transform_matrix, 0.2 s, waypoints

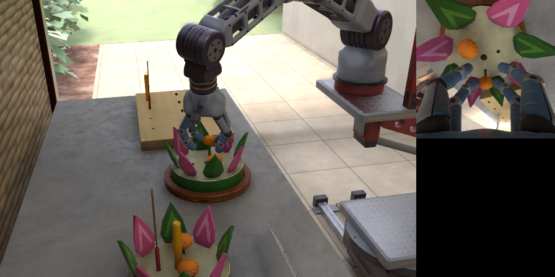R 876 389 916, -7 -22 -97, 92 -38 2, 44, tips 18 -30 146, 18 30 146, -18 21 150, -18 -22 150. Base. Camera 1037 1342 1379, -15 -89 -43, -98 18 -2
matrix: 0.377 0.923 -0.073 0.876 0.896 -0.384 -0.222 0.389 -0.233 0.019 -0.972 0.916; gripper: 0.044; thumb: 0.018 -0.030 0.146; index: 0.018 0.030 0.146; middle: -0.018 0.021 0.150; ring: -0.018 -0.022 0.150
base: 0.000 0.000 0.000

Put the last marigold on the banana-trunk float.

matrix: 0.377 0.923 -0.073 0.876 0.896 -0.384 -0.222 0.389 -0.232 0.018 -0.972 0.911; middle: -0.018 0.016 0.149; ring: -0.018 -0.017 0.149
